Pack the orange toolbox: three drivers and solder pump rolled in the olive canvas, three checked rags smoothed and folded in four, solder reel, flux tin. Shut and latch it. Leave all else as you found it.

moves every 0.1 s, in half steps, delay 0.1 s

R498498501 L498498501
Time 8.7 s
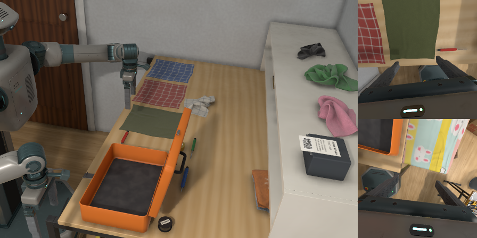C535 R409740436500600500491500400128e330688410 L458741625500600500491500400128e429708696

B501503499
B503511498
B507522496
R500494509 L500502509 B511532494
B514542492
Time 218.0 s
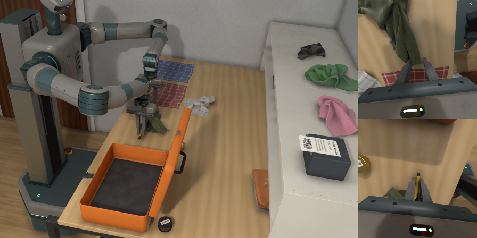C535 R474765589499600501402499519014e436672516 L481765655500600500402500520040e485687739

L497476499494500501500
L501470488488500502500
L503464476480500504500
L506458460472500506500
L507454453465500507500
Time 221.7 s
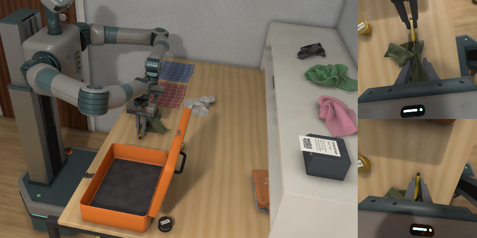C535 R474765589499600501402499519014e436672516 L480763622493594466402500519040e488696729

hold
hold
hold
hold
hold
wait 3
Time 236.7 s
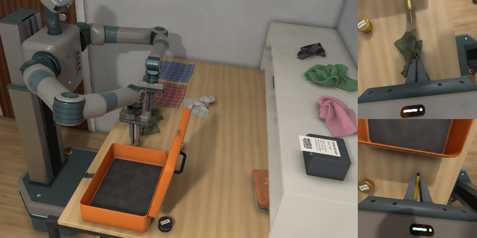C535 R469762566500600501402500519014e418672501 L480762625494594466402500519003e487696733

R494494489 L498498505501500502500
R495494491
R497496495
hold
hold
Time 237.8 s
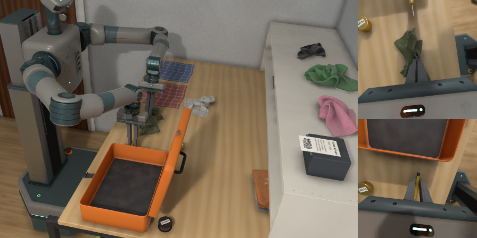C535 R463761565499600495402500519014e417670501 L481762626493594467402500519003e487696733

R423496514478500505500 L503504505
R429504511478500505500
R438512511482500505500 L500504504
R453518509487500505500
R462518509490500503500
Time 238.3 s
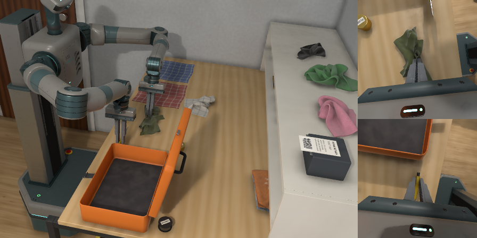C535 R449762567497598480402500519014e422668505 L481763626494594467402500519003e487697733

R473514505
R482510505
hold
hold
hold
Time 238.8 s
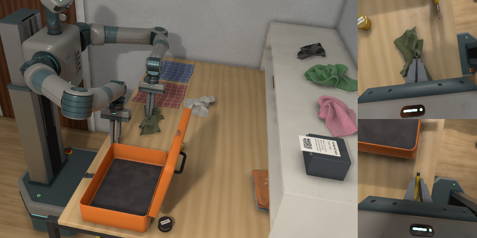C535 R445765568496597478402500519014e425670507 L481763626494594467402500519003e487697733

hold
R498500501
R498504501
R498508501
R498510501498500501500
R498510501e508502507
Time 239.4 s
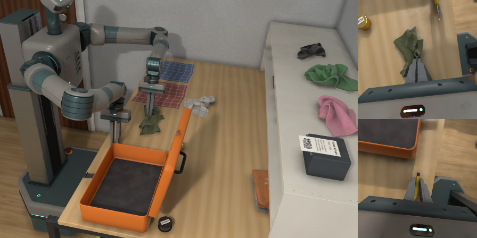C535 R445766568496597478402500519014e425671507 L481763626494594467402500519003e487697733

R499510503e507502505 Le497496499
R501508502e505504502
R498510501e504508500
R498508501
hold
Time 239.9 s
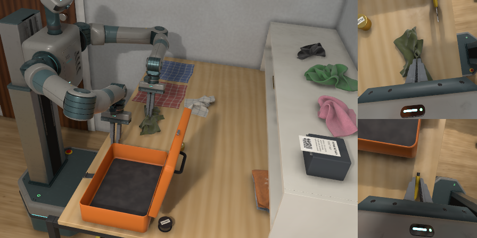C535 R445768568496597478402500519014e426671507 L481763626494594467402500519003e487696733

R498498501
hold
hold
hold
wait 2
R498498501500500500516 L498498501500500500533
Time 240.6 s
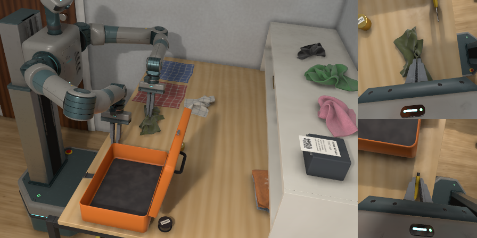C535 R445768568496597477402500519014e426671507 L481763626494594467402500519003e487696733

hold
hold
hold
hold
hold
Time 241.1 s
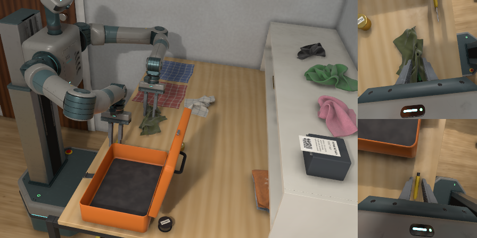C535 R445768568496597478402500519030e426671507 L481763626494594467402500519036e487696733

R498494501 L499494503
R498486501 L498486505
R501474502 L500474509
R502464504 L500464513
R506456508503500501500 L505456522502498499500
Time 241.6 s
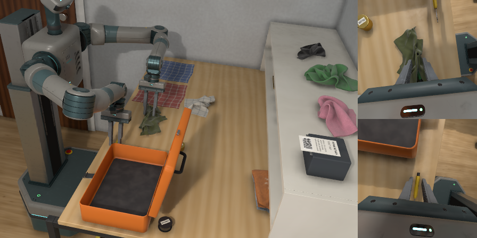C535 R446764568496597478402500519030e425669507 L482759628494594467402500519036e486694735

R513454511504498500500 L511454533504496500500
R527454517506494499500 L525456550510490501500
R540458524511492499500 L536464567516484500500
R554462532515490499500 L549468583522478499500
R560466536517488498500e506488508 L554472591527474499500e488454529
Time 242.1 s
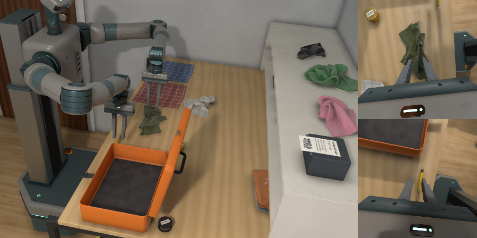C535 R453755573497599485401499514030e424665507 L489751641497597476400499509036e485687741

R564466538517486498500e510490510 L558472596527472499500e491454525
R564468538517486498500e513492511 L557474599530472500500e489458522
R561468538517486498500 L556476595527474499500e491466516
R555472534517488498500 L550478584525476500500e492468511
R542478527512490498500 L538482566520482499500e495478507
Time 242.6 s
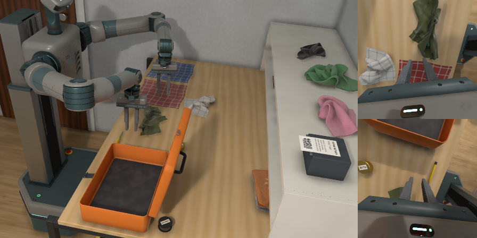C535 R467748580499600497400499504030e426663510 L501746660499600495401499489036e482678746

R527486517508494498500 L524486544515488499500
R514492509 L511492524
hold
hold
R498498501
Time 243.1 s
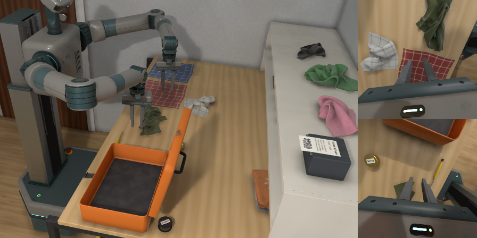C535 R470747582499600500400499502030e427663511 L504745665500600500401500485036e482676747

hold
R498498501502500499494 L498498501500498500490
R499498503502496499500 L498500496500496500500
R500500504500492500500 L498502492500490500500
R499504507500484500500 L498504483500482500500
R501506511500476500500 L498506476500472500500
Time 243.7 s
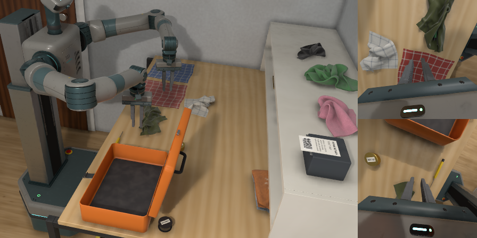C535 R470748583500600500400500498024e428663511 L504745663500600500402500480026e482676746

R503508514500470500500 L497510470500466500500
R504510516500466500500 L496512468499462498500
R504510516500466500500 L497512465499458498500
R504510516500464500500 L497512465500458500500
R504510516501464497500 L496512463500458500500
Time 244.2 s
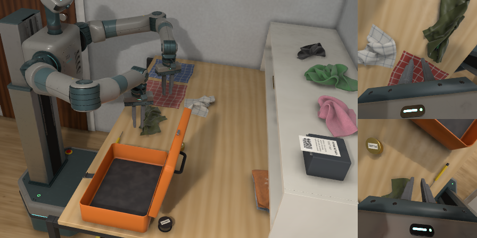C535 R471750586499600500404499474024e431666513 L503748656500600500412500453026e485677739

R504510516501464497500 L494512464500458500500e511504465
R504510516500464500500 L496512463500458500500e510500463
R502510517500464500500e518506517 L496510463500458500500
R505510518500464500500e517506516 L497512465500458500500
R505510518500464500500e517508514 L497512465499458498500
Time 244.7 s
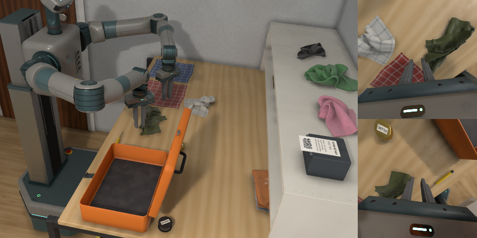C535 R473753589500600500416500446024e434667515 L503751647500600501434500425026e487677731

R504510516500464500500e517510514 L497512465499458498500
R504510516500464500500 L496512463499458498500
R504510516502464499500 L496512463498458501500
R504510516502464499500 L496512463498458501500
R504510516499466498500 L497512465500460500500
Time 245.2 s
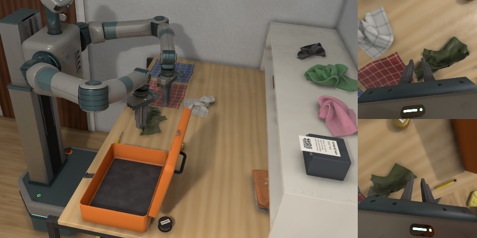C535 R474755592500600501432500427024e437669518 L503754640500600500458500409026e488678724

R504510516499468498500 L496512468499462498500
R503512514499472498500 L496516472499468498500
R502516512500478500500 L497518477499474498500
R501522511500486500500 L497524481500484500500
R501524506 L495528487
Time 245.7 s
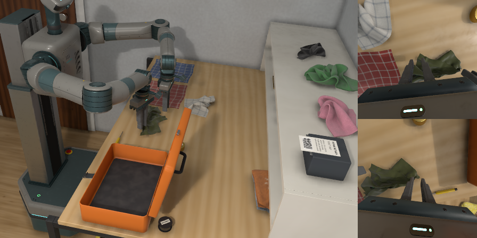C535 R475759595500600500448500415024e440672520 L502759634500600500481500402026e489681717

R500526504 L495530491
R500526504 L495528491
R501528506 L495528491
R503526505e508514507 L495530491e502516487
R502524504e508514507 L496530493
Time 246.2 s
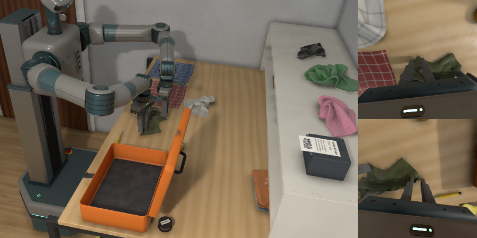C535 R475766596500600500448500414024e441676521 L502765631500600500481500402026e490685715

R501522502e506510506 L497526495
R499518503e505510504 L497518495
R499512503e504510503 L498512496
hold
hold
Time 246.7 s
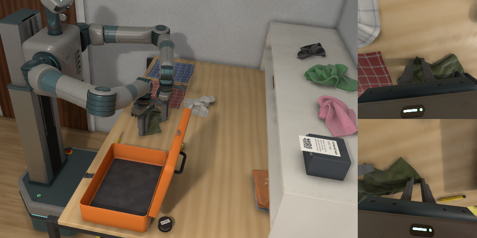C535 R476769596500600500448500414024e442677522 L502769631500600500481500402026e490687713

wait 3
R498500501 L498500501
R498502501 L498502501
R498504501 L498504501
R498504501 L498504501
hold
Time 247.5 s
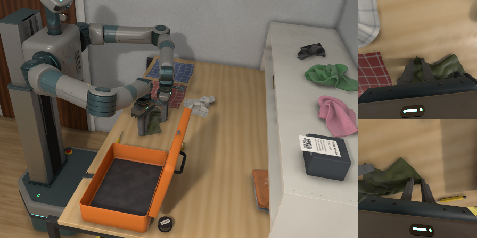C535 R476769596500600500448500414024e442678522 L502769631500600500481500402026e490687713

hold
R498502501500500500490 L498504501500500500490
R498502501500500500490 L498504501500500500490
R498502501500500500492 L498504501500500500492
R498502501500500500493 L498502501500500500492
L496502502500498500495
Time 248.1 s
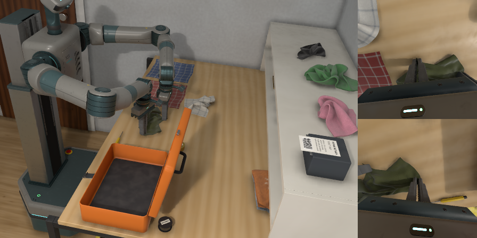C535 R476769597500600501448501415004e442678522 L502769630500600500481500402007e490687713

R497502499498500501495
hold
hold
L499504503
L499502503
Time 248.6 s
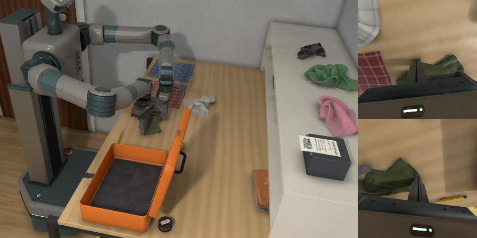C535 R476769597500600501448501415002e442678522 L501769630500600500481500402002e490687714

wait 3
R500498500 L499500503
R502494499 L500498504
R504484500 L503490505
R507474501 L503484505500502500500
R510466501 L506476506
R512462501 L506474506
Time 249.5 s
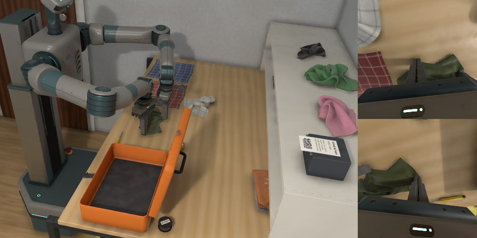C535 R477767596500600500448500415002e442676522 L502768631500600500481500402002e490686714

R514460501 L506472506
R514460501 L506474506
R516460500500498500500 L506474508502500499500
R516462500 L509474509
R521466498500496500500 L514474509
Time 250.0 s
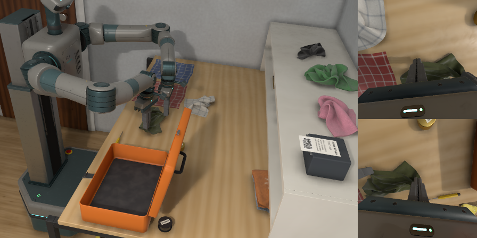C535 R481758596500600500449500414002e442672523 L504762632500600500481500402002e489683715

R528470496498494501500 L516476509
R537474496499490498500 L522478511
R539478497499488498500e511490517 L525478514
R541480496500488500500 L525480514
R543480495500488500500 L525480514
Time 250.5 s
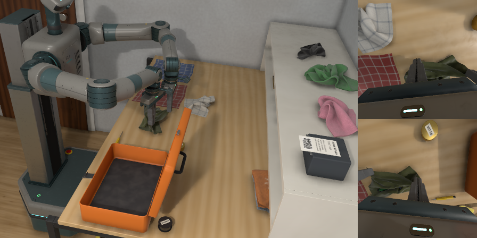C535 R487753596500600500454500411002e443669525 L508758634500600500481500402002e489681717

R545480494500488500500 L525480514
R543482495499488498500 L528480514
R543484495499488498500 L528482514
R543490495499488498500 L528488514
R543498495499488498500 L527496513
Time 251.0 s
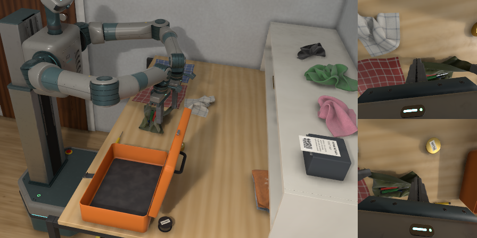C535 R497749594500600500462500407002e446669528 L515754637500600500481500402002e489679718

R541508496500486500500 L529502512
R541516496500486500500 L529510512
R541522496499486498500 L531512511
R540524494499488498500 L531514511e501508490
R540524494497488499500 L532514512e501508490
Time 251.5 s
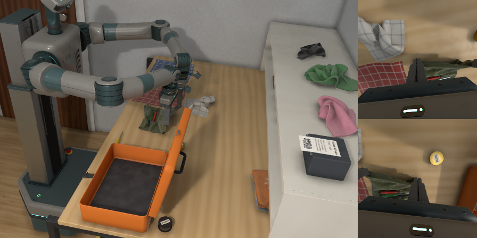C535 R508752594500600501472501404002e449673533 L522756639500600500481500402002e489681718

R537524494497488499500 L530514513e501508490
R537524494497488499500 L528516514
R532526492497490499500 L527518513
R529526491497492499500 L524518510
R522526490 L519520510
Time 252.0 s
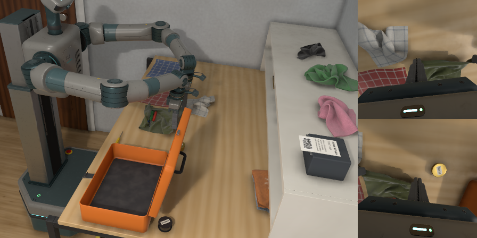C535 R516758594500600501480501402002e453677537 L528759640500600499481499402002e489683717

R519526490 L516522509
R518526491 L514522509
R516526491 L515522508
R516524491e509514518 L514520509
R511522492e509510516 L511518508
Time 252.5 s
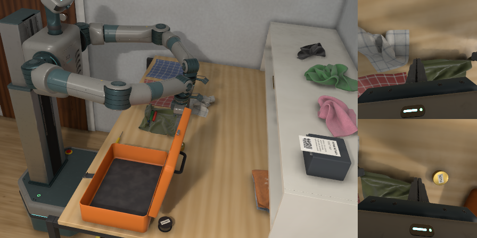C535 R521764593500600501481501402002e455681540 L531764641500600499481499402002e490686715

R509516491 L509514509
R504512491 L506510508
hold
hold
hold
